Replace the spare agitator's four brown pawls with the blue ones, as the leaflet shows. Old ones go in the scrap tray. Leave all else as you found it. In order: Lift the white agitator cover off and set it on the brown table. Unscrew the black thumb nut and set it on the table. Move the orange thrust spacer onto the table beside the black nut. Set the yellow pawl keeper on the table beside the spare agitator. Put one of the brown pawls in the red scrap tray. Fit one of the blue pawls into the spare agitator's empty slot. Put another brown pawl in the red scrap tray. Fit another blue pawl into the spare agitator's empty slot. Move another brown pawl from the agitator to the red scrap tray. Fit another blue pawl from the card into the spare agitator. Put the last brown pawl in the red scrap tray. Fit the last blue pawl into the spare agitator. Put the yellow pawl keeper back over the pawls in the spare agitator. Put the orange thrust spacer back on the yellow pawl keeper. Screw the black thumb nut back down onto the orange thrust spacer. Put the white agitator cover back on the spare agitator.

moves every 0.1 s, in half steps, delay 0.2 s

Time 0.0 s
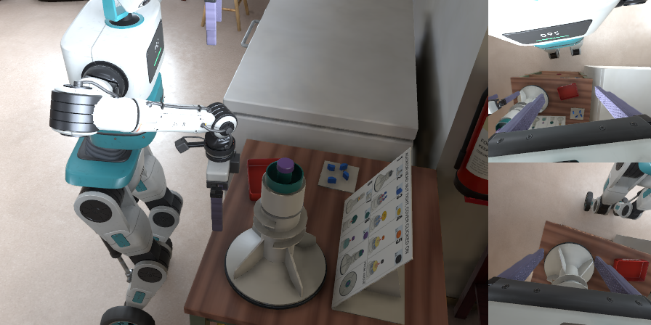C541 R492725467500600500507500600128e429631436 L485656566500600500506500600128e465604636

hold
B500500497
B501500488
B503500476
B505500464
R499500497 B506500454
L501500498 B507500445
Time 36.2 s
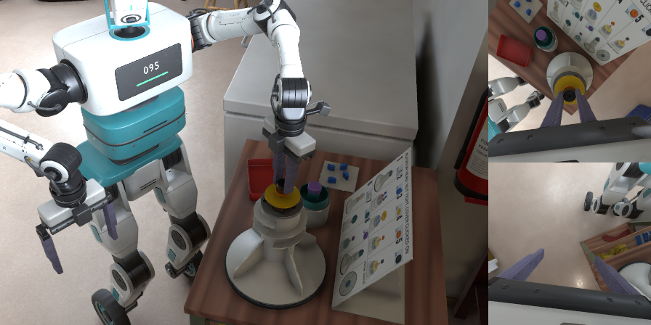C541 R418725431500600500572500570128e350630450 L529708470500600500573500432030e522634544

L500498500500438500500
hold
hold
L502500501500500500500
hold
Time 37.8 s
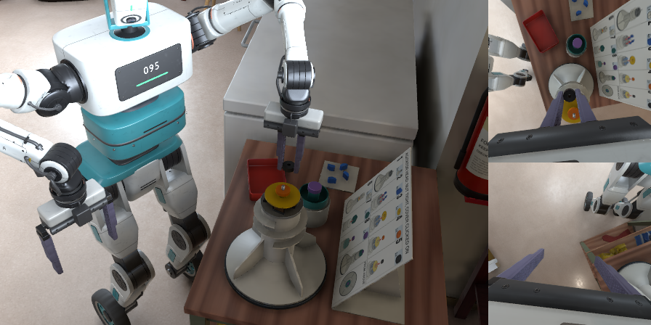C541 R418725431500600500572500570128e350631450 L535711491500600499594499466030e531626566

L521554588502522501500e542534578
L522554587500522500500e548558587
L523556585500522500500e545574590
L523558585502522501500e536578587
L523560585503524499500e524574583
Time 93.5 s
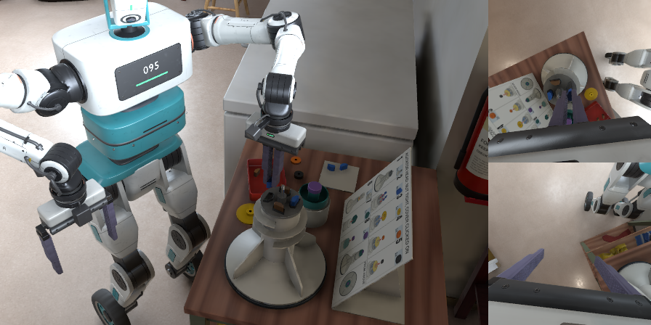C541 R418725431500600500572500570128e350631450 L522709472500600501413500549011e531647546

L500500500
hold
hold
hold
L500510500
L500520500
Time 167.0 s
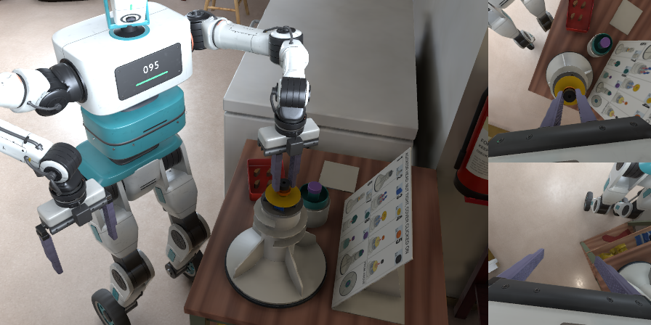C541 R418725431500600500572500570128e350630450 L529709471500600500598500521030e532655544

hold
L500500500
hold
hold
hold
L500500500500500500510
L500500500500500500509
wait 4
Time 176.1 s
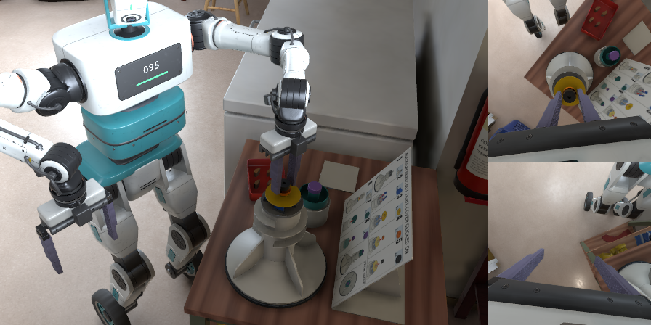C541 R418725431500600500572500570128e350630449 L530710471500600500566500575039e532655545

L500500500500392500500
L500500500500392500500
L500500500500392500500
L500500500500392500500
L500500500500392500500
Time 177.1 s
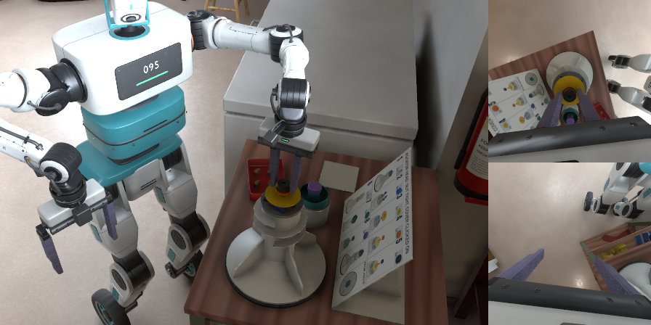C541 R418725431500600500572500570128e350630449 L530710471500600500402500521039e532654545

L500500500500392500500
L500500500498392499500e501490506
L501500498498392499500
L500500500500392500500
L500500500500392500500
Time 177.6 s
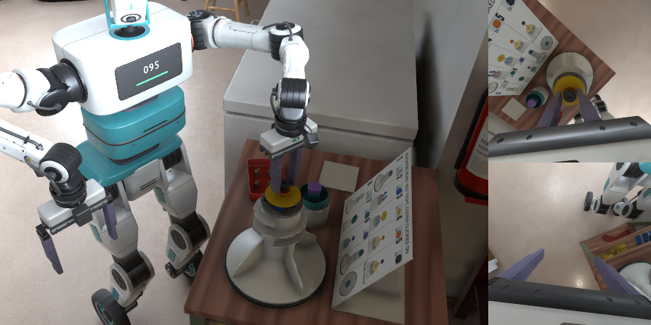C541 R418725431500600500572500570128e350630450 L530710471500600500432500427039e532652545

L500500500500392500500
L500500500500392500500
L500500500500392500500
L500500500500392500500
L500500500500392500500
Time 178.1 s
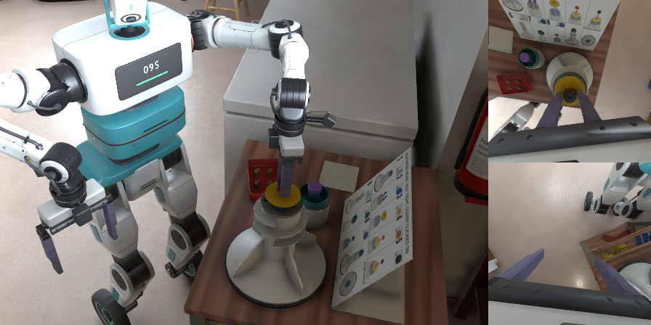C541 R418725431500600500572500570128e350630450 L530710471500600500528500404039e531651545

L500500500500392500500
L500500500499396502500
L500500500500430500500
L500500500500472500500
hold
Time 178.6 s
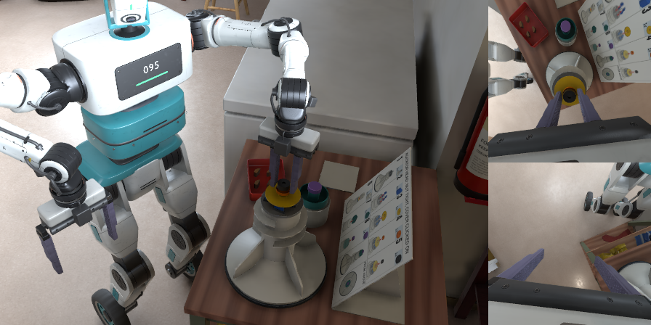C541 R418725431500600500572500570128e350630450 L530710471500600500593500463039e531649546

L500500500500500500461
hold
hold
hold
hold
hold
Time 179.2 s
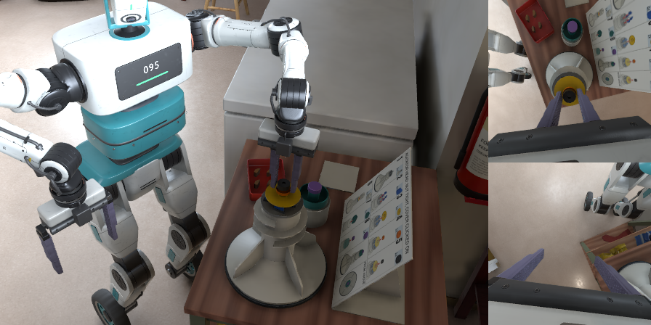C541 R418725431500600500572500570128e350630450 L530710471500600500594500466030e531649546

L500500500500504500500
L500500500500538500500
L500500500500580500500
L500500500500602500500
L500500500500608500500
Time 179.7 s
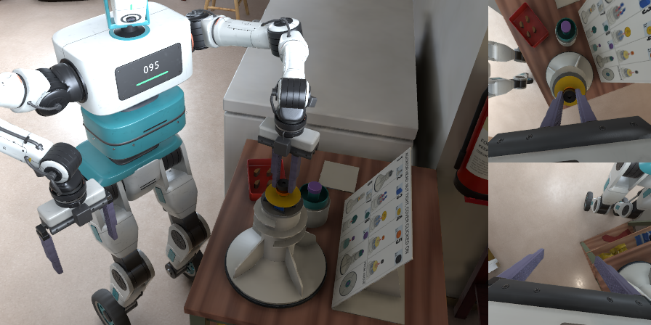C541 R418725431500600500572500570128e350630450 L530710471500600500585500447030e531649546

L500500500500608500500
L500500500500608500500
L500500500500608500500
L500500500500608500500
L500500500500608500500
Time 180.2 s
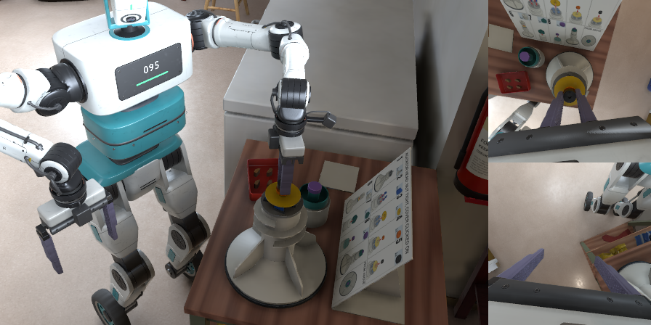C541 R418725431500600500572500570128e350630450 L530710471500600500499500400030e532651545

L499500502500608500500
L499500502500608500500
L499500502500608500500
L499500502500608500500
L501500503500608500500
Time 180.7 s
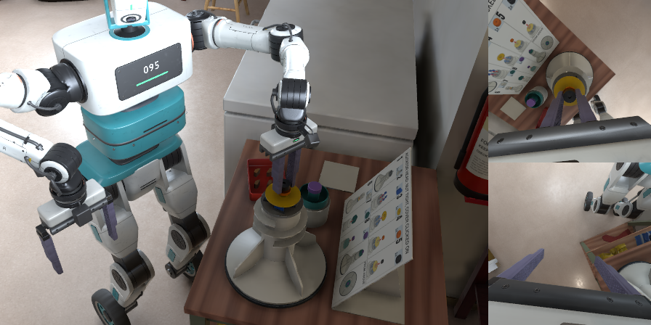C541 R418725431500600500572500570128e350630450 L530710471500600500409500459030e532653545

L501500503500608500500
L501500503500608500500
L502500501500608500500
L502500501500608500500
L502500501500608500500
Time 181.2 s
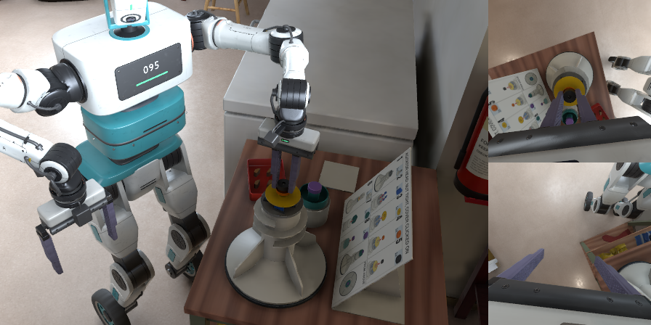C541 R418725431500600500572500570128e350630450 L529710471500600500418500557030e532655545

L502500501500608500500
L502500501500608500500
L502500501500608500500
L502500501500608500500
L502500501500608500500
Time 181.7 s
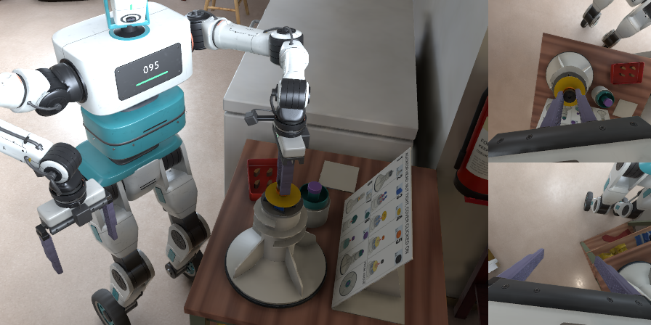C541 R418725431500600500572500570128e350630450 L529710471500600500508500600030e532656544

L502500501500608500500
L502500501500608500500
L502500501500608500500
L502500501500606500500
L500500500500574500500
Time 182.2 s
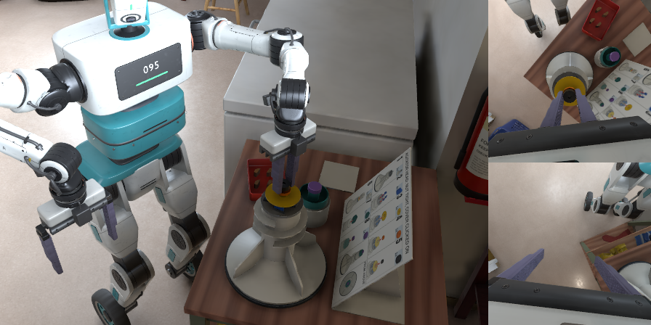C541 R418725431500600500572500570128e350630450 L529710471500600500584500554030e532656544

L500500500500532500500
L500500500500488500500
hold
hold
hold
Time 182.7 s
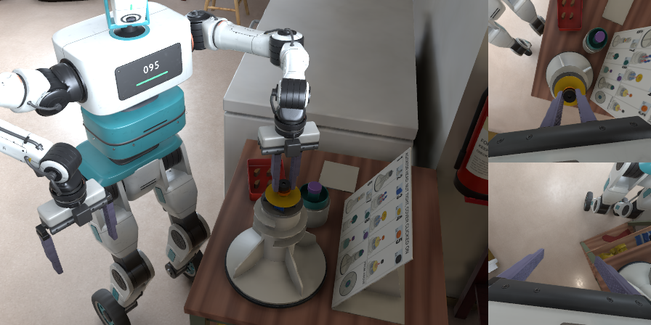C541 R418725431500600500572500570128e350630450 L529710471500600500598500521030e532657544

hold
L500500500500496500510
L500500500500496500509
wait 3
L500500500
L500500500500488500500
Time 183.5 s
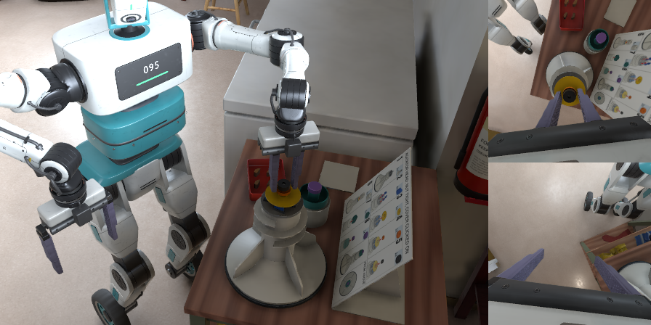C541 R418725431500600500572500570128e350630450 L530710471500600500597500523039e532657544

L500500500500458500500
L500500500500434500500
L500500500500426500500
L500500500500424500500
L500500500500424500500
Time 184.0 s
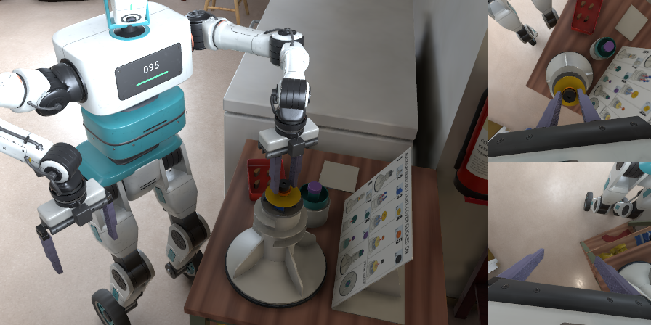C541 R418725431500600500572500570128e350630450 L530710471500600500587500550039e532656544

L500500500500436500500
L500500500500466500500
hold
hold
L500500500500500500461
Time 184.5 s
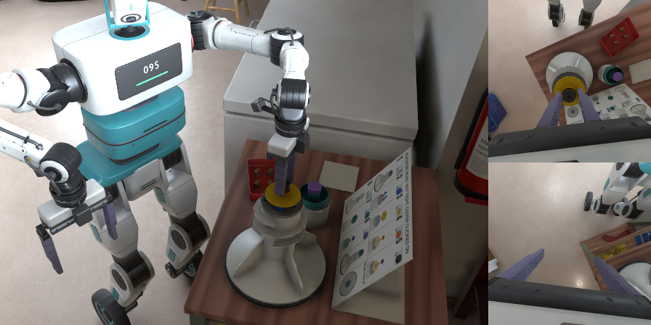C541 R418725431500600500572500570128e350630450 L530710471500600500545500590039e532656544

hold
hold
hold
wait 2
L499500502500510500500
L499500502500530500500
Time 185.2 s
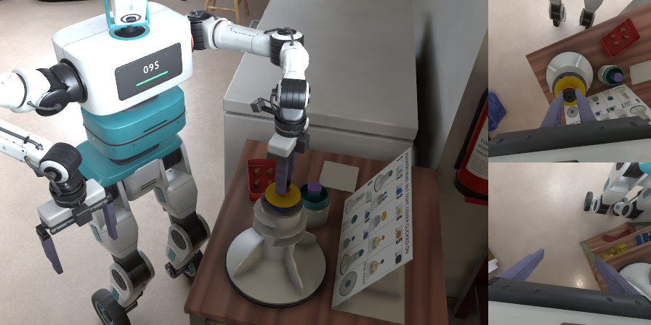C541 R418725431500600500572500570128e350630450 L530710471500600500544500590029e532656544

L500500500500550500500
L502500501500558500500
L500500500500482500500
hold
hold
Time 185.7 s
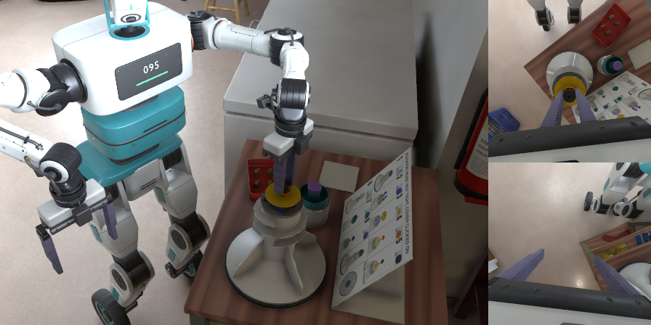C541 R418725431500600500572500570128e350630450 L530710471500600500568500573030e532656545

hold
hold
L500500500500496500514
hold
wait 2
L500494500500498500500
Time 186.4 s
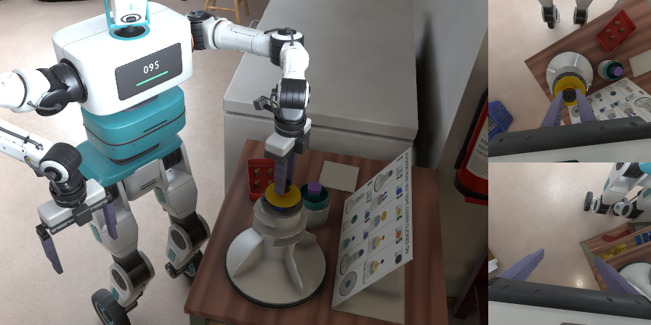C541 R418725431500600500572500570128e350630450 L530710471500600500555500584043e532656544

L500482500
L503466507500500500540
L510454521500500500540
L524456543500500500540
L541472568500500500540e539486564
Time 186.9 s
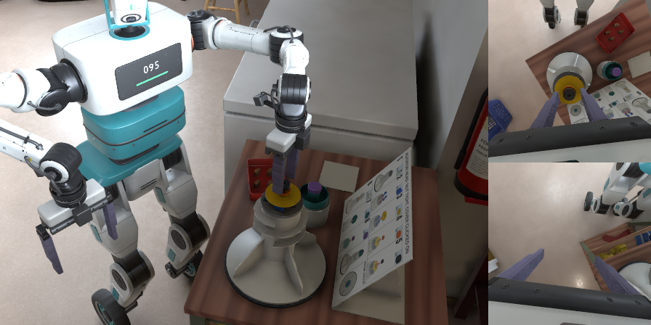C541 R418725431500600500572500570128e350630450 L530706471500600500554500584065e532654545

L550492587500500500540e546484586
L553506593500500500540e544494592
L551518589502500501527
L549532585
L547546582
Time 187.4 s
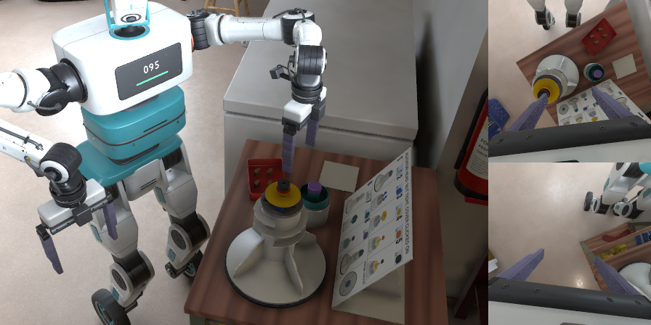C541 R418725431500600500572500570128e350630449 L542701493501600499554500584123e544652568

L542560574
L537574563
L529586550
L522594539
L517598528
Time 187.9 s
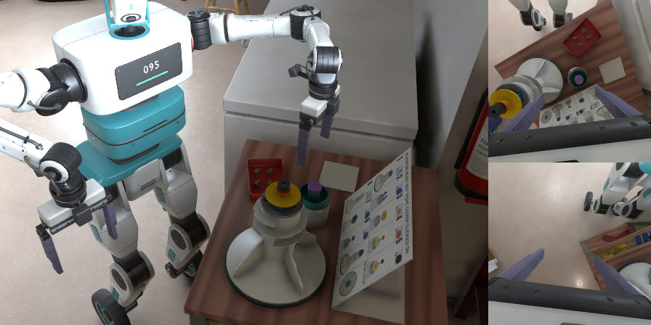C541 R418725431500600500572500570128e350630449 L554717513500600500554500584127e549661588

L513598521
L507594512
L503578507
L503554502
L502530501
